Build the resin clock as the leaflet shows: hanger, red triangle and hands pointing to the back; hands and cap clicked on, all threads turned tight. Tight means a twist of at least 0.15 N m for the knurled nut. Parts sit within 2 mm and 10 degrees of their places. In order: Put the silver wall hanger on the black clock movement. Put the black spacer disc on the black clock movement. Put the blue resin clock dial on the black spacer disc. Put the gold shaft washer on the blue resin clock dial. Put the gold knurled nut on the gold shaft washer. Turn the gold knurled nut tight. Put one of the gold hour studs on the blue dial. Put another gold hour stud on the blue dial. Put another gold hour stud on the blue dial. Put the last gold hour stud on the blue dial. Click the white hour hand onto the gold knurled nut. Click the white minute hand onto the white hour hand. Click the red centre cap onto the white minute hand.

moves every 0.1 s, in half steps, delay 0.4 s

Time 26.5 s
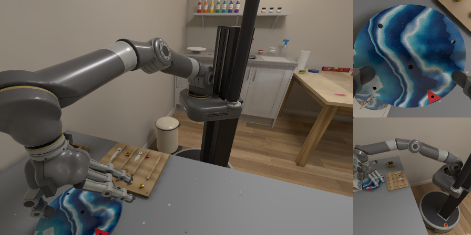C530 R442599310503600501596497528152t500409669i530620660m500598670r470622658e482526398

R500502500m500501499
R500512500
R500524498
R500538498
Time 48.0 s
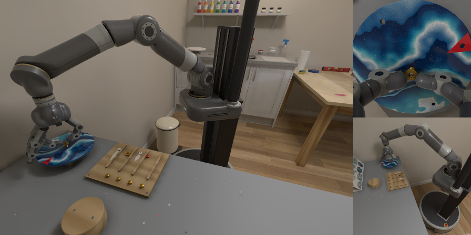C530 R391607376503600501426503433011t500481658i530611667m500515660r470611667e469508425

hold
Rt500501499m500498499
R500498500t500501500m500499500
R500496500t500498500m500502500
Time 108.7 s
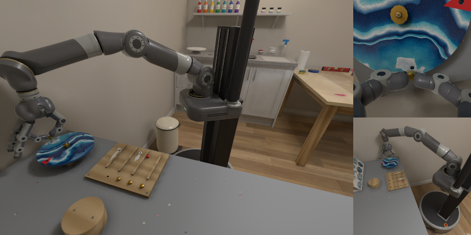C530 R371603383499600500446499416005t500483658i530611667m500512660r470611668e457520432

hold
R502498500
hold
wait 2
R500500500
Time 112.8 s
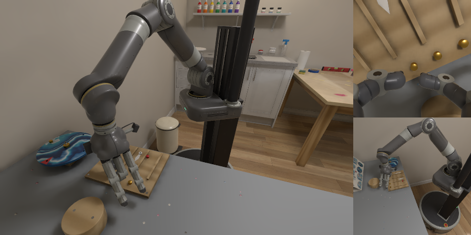C530 R453611344500600501567501426017t500478658i530616665m500519660r470621660e484494424

hold
hold
R500502498500494500500
R500504498500488500500
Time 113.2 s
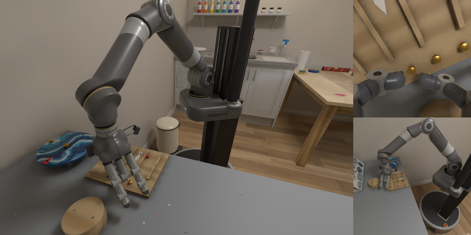C530 R453612344500600500567500426017t500478658i530622659m500519660r470621660e484494425

R500510498500484500500
R500514498500484500500
R500518500500490500500
R502518500500496500500
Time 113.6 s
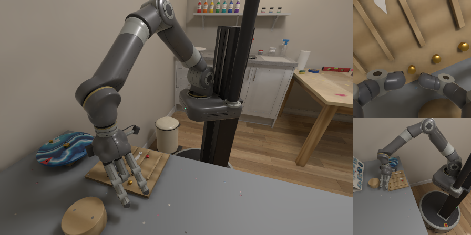C530 R453612343500600500570500428017t500478658i530624657m500519660r470621660e483495424

R502514500
R500508500
R500504500
hold
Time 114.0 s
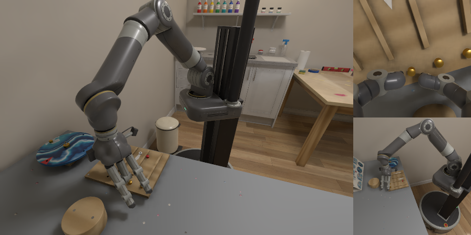C530 R453615343500600500576500435017t500478658i530624657m500519660r470621660e482497423

hold
Rt500504500m500496500r500504497
Rt500505500m500495500
Rt500505500m500495500
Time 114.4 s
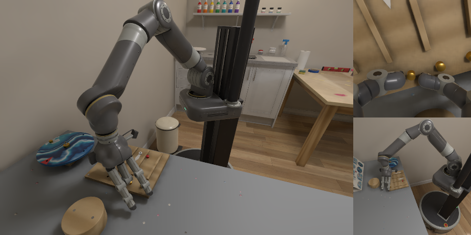C530 R453617343500600500576500435017t500478658i530624657m500519660r470621660e481497423

Rt500504500m500495500
Rt500504500m500495500
Rt500499500m500499500
Rt500500499i500497503m500497498r500497503
Ri500494505r500494505
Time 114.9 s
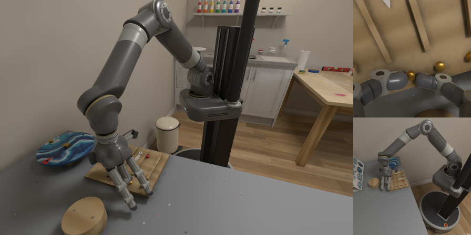C530 R453617343500600500576500435008t500483658i530624657m500514660r470624657e481497423

Rt500502499i500493506m500496498r500494505
Ri500492506m500497499r500495504
Ri500493505r500495504
Ri500494504r500494504
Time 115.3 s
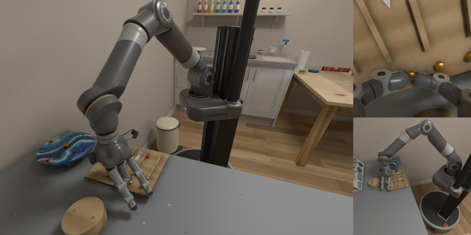C530 R453617343500600500576500435006t500483658i530623658m500512660r470623658e481497423

Ri500496503
Rr500497502
R500496500r500498502
R498486500
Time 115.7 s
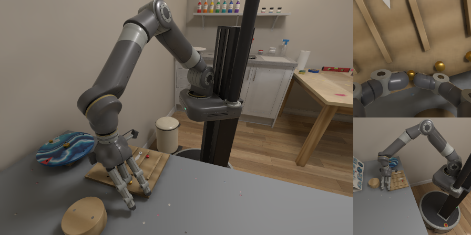C530 R453617343500600500576500435006t500483658i530614665m500512660r470616664e481497423

R488470502
R473456507r500501499
R445452512
R417454515
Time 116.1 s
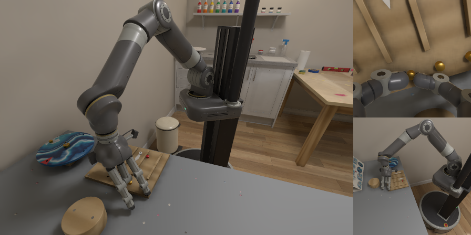C530 R453616343500600500576500435005t500483658i530612667m500512660r470612667e482497424

R398464519r500499501
R386474521
R380486522
R378494524r500501499
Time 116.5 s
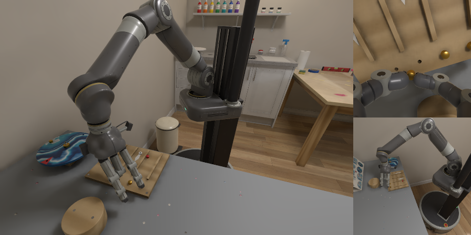C530 R444607345500600500576500435005t500483658i530611667m500512660r470612667e480496427

R378500522
R380502522
R388504521r500499500
R404506518
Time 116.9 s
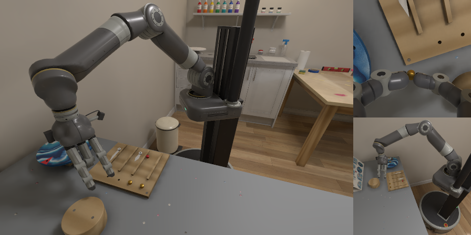C530 R419602349501600500576499435005t500483658i530611668m500512660r470611668e471505427

R433506512
R462506505
R484502501
hold
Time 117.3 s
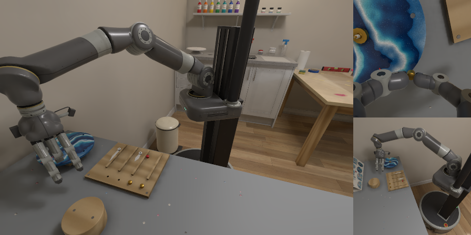C530 R393602354501600500576499435005t500483658i530611668m500512660r470611667e461522423

R498500500
hold
R500500500
R500500500498500502500
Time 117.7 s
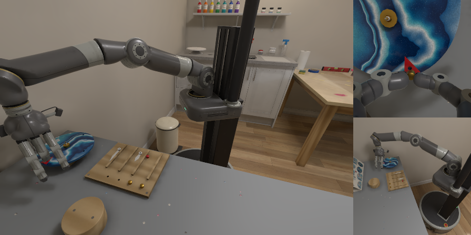C530 R386603356501600500576499435005t500483658i530611668m500512660r470611667e459528421

R500502502496500503500
R500506502496500503500
R500510502496500503500
R500514502496500501500
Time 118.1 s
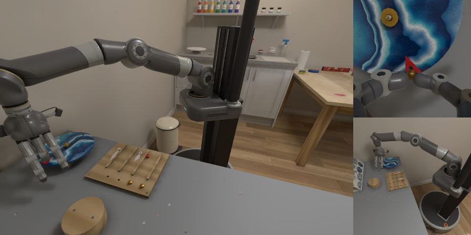C530 R386604355500600500576500435005t500483658i530611668m500512660r470611667e459527422

R498512502
R500510500
R502508500
R500506500
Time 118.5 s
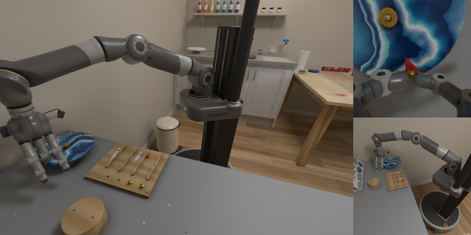C530 R386606356498600497576499435005t500483658i530611668m500512660r470611667e459524424

hold
hold
hold
R500498500t500501499m500499499
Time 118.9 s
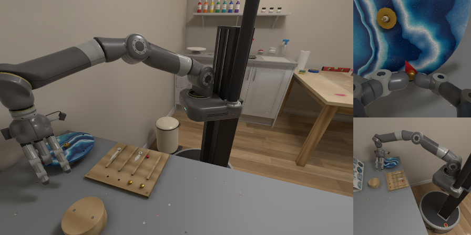C530 R386608356498600497576499435005t500483658i530611668m500512660r470611667e459524425

R500496500t500501500m500499500
Rt500498500m500502500
R500496500t500497500m500503500
R500492500t500494500i500502499m500507500r500502499
R504486501t500496500i500507495r500507495
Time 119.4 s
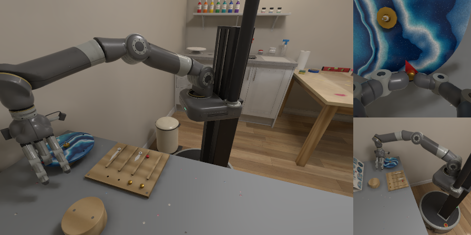C530 R385607356498600497576499435005t500483658i530611668m500512660r470611667e459524424

R520474498t500498500i500510493r500510493
R543464492i500509493r500509493
R578468484i500507494r500507495
R610480478502500500500e542424517
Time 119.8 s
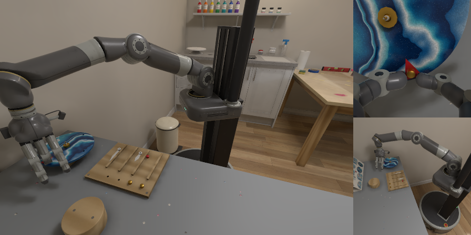C530 R386606356498600497576499435015t500479658i530614666m500518660r470613666e459523425

R628490475r500503498e545430514
R633494473502500498500i500504497
R635498473504500497500
R635504471i500502498
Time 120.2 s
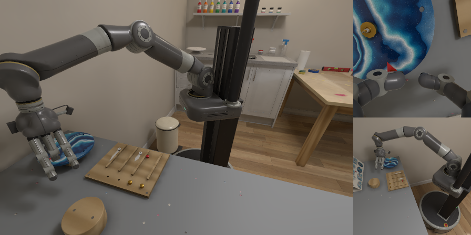C530 R402600353498600497576499435017t500478658i530622659m500519660r470623658e466509428

R633518472i500501499r500502498
R628530475502500498500
R618542476501500496500
R604548479
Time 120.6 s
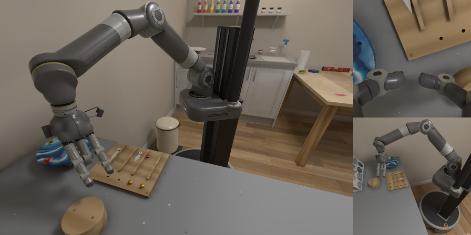C530 R432599346498600498576500435017t500478658i530625657m500519660r470623659e478497429

R573542487502498498500
R543526492
R518512497
R506504499
